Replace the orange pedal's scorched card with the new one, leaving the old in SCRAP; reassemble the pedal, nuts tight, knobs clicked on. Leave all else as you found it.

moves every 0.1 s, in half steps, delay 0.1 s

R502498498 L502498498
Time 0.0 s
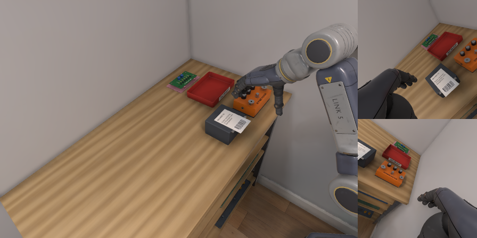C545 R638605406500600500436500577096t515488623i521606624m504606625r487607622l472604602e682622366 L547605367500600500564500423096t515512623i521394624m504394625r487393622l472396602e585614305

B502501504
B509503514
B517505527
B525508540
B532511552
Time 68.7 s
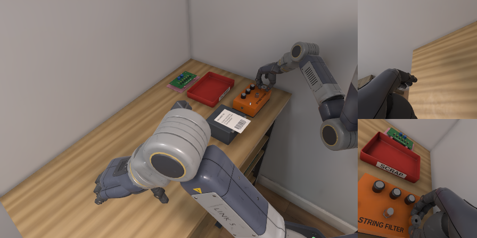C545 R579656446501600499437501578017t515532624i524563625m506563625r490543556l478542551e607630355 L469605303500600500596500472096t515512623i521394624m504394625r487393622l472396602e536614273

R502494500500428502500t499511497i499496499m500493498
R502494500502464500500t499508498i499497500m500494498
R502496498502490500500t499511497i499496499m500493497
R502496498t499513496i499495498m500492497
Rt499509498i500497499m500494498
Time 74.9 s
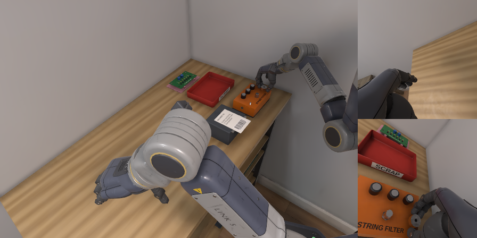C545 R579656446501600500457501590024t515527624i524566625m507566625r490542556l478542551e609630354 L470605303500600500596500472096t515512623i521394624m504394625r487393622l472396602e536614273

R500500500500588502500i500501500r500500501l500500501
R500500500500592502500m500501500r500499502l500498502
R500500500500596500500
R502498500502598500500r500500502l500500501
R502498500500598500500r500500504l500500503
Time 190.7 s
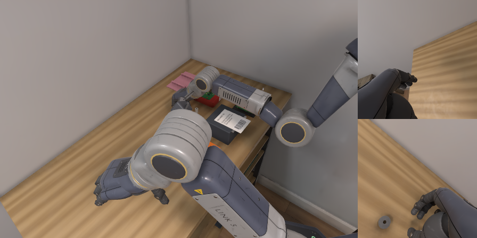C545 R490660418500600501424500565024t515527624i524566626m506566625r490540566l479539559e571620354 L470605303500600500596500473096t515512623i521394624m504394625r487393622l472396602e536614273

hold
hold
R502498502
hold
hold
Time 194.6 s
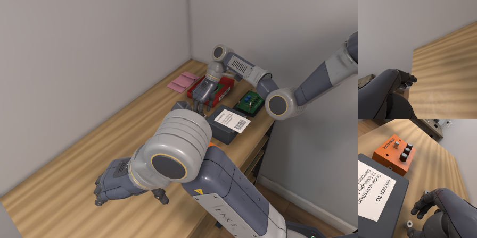C545 R513663420501600500423500436024t515527624i524566626m506566625r490540566l479539559e571617377 L470605303500600500596500473096t515512623i521394624m504394625r487393622l472396602e536614273

R502524500
R502516498
R502510498
R502504498
hold
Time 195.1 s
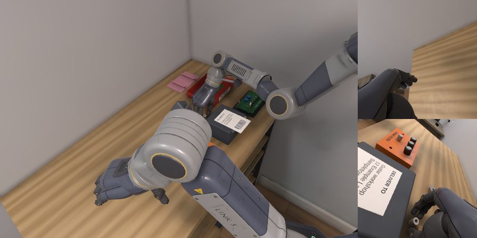C545 R513669420501600500423500436024t515527624i524566626m506566625r490540566l479539559e572618377 L470605303500600500596500473096t515512623i521394624m504394625r487393622l472396602e536614273

hold
R502498500500502500500t500504500i500494499m500496500
Rt500505500m500495500
Ri500494500m500495500
R502498498t500504500i500496500m500495500
Rt500504500i500496500m500495500
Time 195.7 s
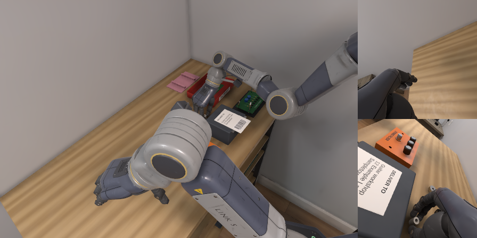C545 R513669420501600500423500436013t515532624i524560625m506560625r490540566l479539559e572618377 L470605303500600500596500473096t515512623i521394624m504394625r487393622l472396602e536614273

Rt500504500i500495500m500495500
Rt501500500i500495500m500497500
Rt500499500m500500499
Rt500506498i499499499m500498498
Rt500512497i499498499m500496499r500500497l500500498
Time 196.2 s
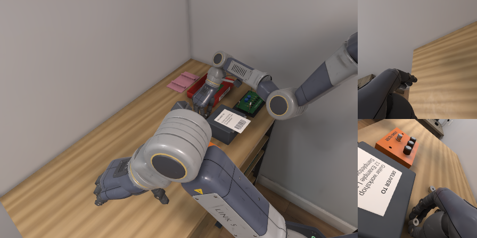C545 R513669420501600500423500436008t515533625i524554626m506556625r490540566l479539559e572618377 L470605303500600500596500473096t515512623i521394624m504394625r487393622l472396602e536614273

R502492498t501511497m500496499
R502482498t501508498i499497499r500500497l501500497
R502472498t500507498i499496498r500500497
R502466498l501501497
R502460500500514500500r500500497
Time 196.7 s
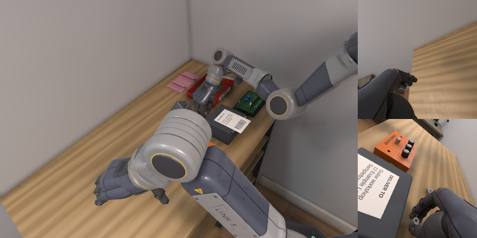C545 R513665420500600500423500436005t516536624i524556625m507556626r490540562l479539556e572618377 L470605303500600500596500473096t515512623i521394624m504394625r487393622l472396602e536614273

R506456499498528500500
R512450501498534500500r500501497l500500498
R517446504500536500500
R527450507500536500500
R535456510500536500500t500509497i499495498m499495497r500501498l500501499
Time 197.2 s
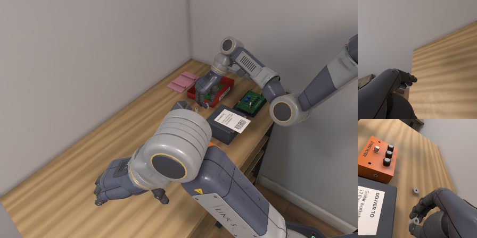C545 R516652421500600499408500460005t515536624i524556625m507556626r490541558l479540553e574620372 L470605303500600500596500473096t515512623i521394624m504394625r487393622l472396602e536614273

R544466513500536500500t500510497m499494497
R550476514500536500500r500501499l500501499
R554486516500538498500r499501499l500501499
R556492516500538498500e526514479
R558496515500536500500t499507498i499497499m500496499r500501499e528512477
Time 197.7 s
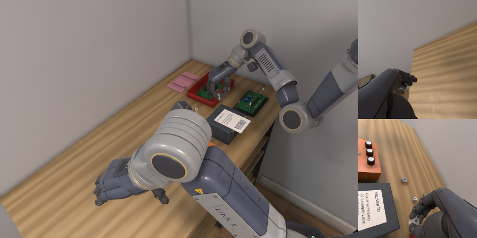C545 R528645425500600499400500494005t515536624i524555625m506556625r490542556l478541551e580624367 L470605303500600500596500473096t515512623i521394624m504394625r487393622l472396602e536614273

R556500516500536500500r500501500
R556504518500538500500
R556508516500538500500m500496498
R552514514500536500500
R548520513500536500500
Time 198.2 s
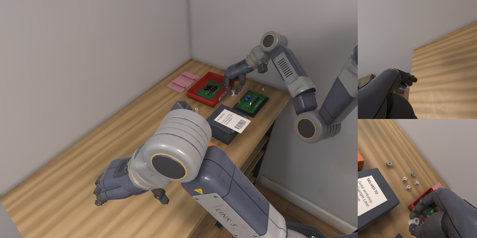C545 R544646430500600499405500530005t515536624i524555625m506556626r490543556l478542551e590627361 L470605303500600500596500473096t515512623i521394624m504394625r487393622l472396602e536614273

R539526510500534498500
R527530507502534498500
R514528502502536500500
R506520499500532500500
R502510500500520500500
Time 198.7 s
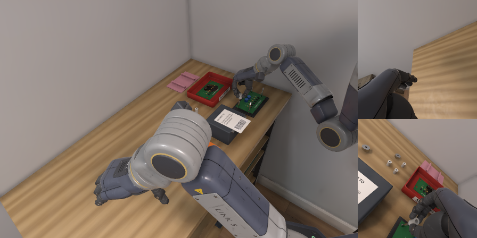C545 R551653432500600499420501560005t515536624i524555625m506556625r490543556l478542551e605629355 L470605303500600500596500473096t515512623i521394624m504394625r487393622l472396602e536614273

hold
hold
R502498498
hold
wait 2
R502504498506500499500
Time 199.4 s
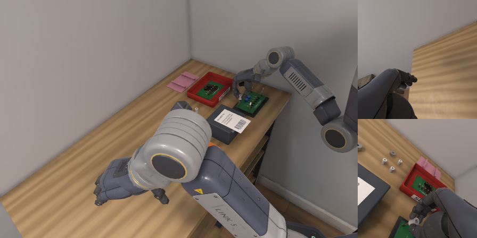C545 R551654432500600499423501564005t515536624i524555625m506556625r490543556l478542551e608629355 L470605303500600500596500473096t515512623i521394624m504394625r487393622l472396602e536614273

R500510498510500501500
R500516498508500501500
R502520498
R502518500
R500512500
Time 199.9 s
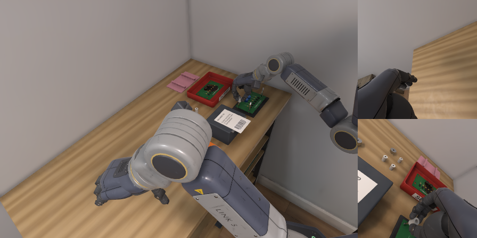C545 R551658432500600505423497564005t515536624i524555625m506556625r490543556l478542551e614629354 L470605303500600500596500473096t515512623i521394624m504394625r487393622l472396602e536614273

R500506498
hold
hold
R504508500
R504518500
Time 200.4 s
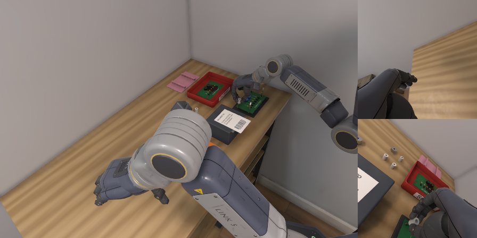C545 R551660432500600505423497564005t515536624i524555625m506556625r490543556l478542551e614629354 L470605303500600500596500473096t515512623i521394624m504394625r487393622l472396602e536614273

R502522498
R502522498
hold
R504504500
hold
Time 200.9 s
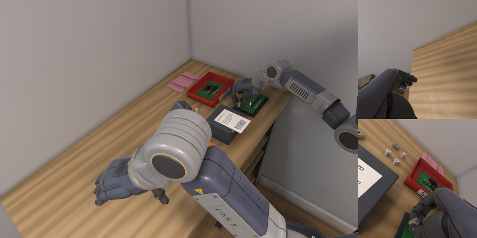C545 R551665432500600504423497564005t515536624i524556625m506556625r490543556l478542551e616629353 L470605303500600500596500473096t515512623i521394624m504394625r487393622l472396602e536614273

hold
Rt500506498i499497499
Rt500502500i500499500m500499500
R502498500t500499500i500501500m500501500
Rt500498500i500502500m500502500
R502490498t500497500i500503500m500503500
R502480498t500496500i500504500m500504500
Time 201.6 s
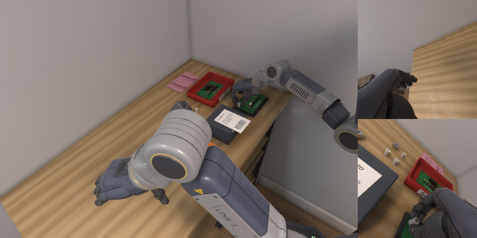C545 R551664433500600504423497564009t515534624i524558625m506558626r490543556l478542551e616629353 L470605303500600500596500473096t515512623i521394624m504394625r487393622l472396602e536614273

R500468500t500494500i500508500m500507500r500498503l500499504
R498458498i500506500r500499503l500499503
R483446496r500498506l501498506
R465440494r500500504l501499504
R439452491r500500504l500500503
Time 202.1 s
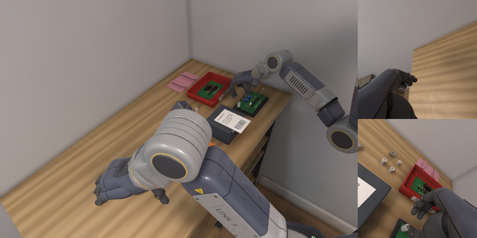C545 R548653432500600505423497564023t515528624i524565625m506565626r490541561l478539556e611629354 L470605303500600500596500473096t515512623i521394624m504394625r487393622l472396602e536614273

R416470488498500500500r500500502l500500502
R408486486r500500502
R406494485498500500500e424488505
R406498487498500500500r500500501l501500501
R406498485498500500500r500499501
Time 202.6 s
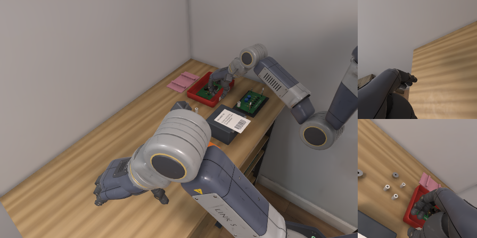C545 R525648429500600503423499564023t515528624i524566625m506566626r490541565l478539559e592628357 L470605303500600500596500473096t515512623i521394624m504394625r487393622l472396602e536614273

R408502486498500500500
R410510486498500500500r500499501
R420530487
R434548489498500502500
R461550492
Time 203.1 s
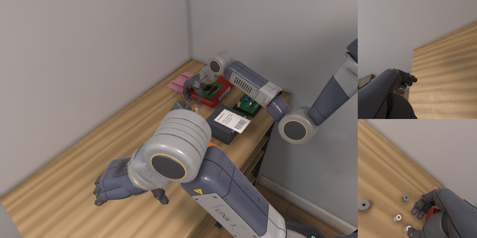C545 R500653426501600500423501564023t515528624i524566625m506566626r490540566l479539560e576622358 L469605303500600500596500473096t515512623i521394624m504394625r487393622l472396602e536614273

R486542498
R500524500
R504508500
hold
hold
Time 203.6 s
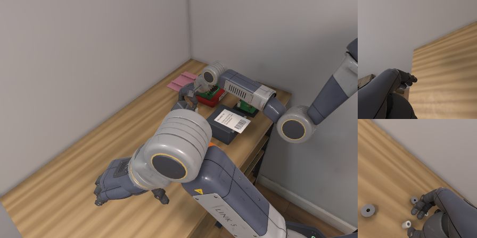C545 R496661426500600500423500564023t515528624i524566625m506566626r490540566l479539560e575622359 L470605303500600500596500473096t515512623i521394624m504394625r487393622l472396602e536614273

R502516498
R502532498
R504534500500502500500
R504526500
R502516500
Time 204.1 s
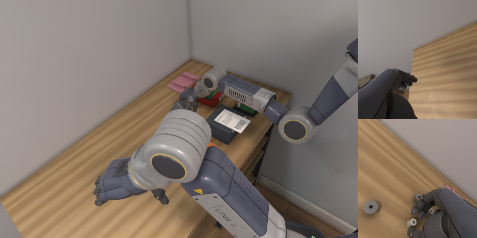C545 R497667425500600500424500565023t515528624i524566625m506566626r490540566l479539560e576622359 L470605303500600500596500473096t515512623i521394624m504394625r487393622l472396602e536614273

R502510500
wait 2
R502498498
hold
Rt500504500i500496500m500495500
Rt500505500i500495500m500494500
Rt500505500i500495500m500494500
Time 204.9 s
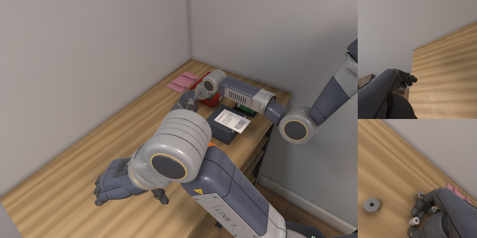C545 R497669425500600500424500565021t515529624i524565625m506564626r490540566l479539560e576623359 L470605303500600500596500473096t515512623i521394624m504394625r487393622l472396602e536614273

Rt500504500i500495500m500494499
Rt500504500i500495500m500494499
Rt500504500i500494500m500495500
Rt500499500i499494500m501500500
Rt500503499i499498499m500499499
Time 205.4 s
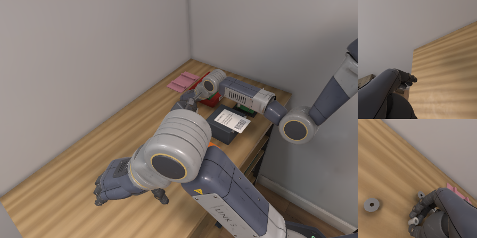C545 R497669425500600500424500565007t515534625i524557626m506556626r490540566l479539560e576623359 L470605303500600500596500473096t515512623i521394624m504394625r487393622l472396602e536614273

Rt501508497i499498498m500497498r500500499l500500499
Rt501511497m499496498r500500497l500500497
Ri499497499
R502490500t501508498i499496499r500500497l501500497
R502482500r500500497
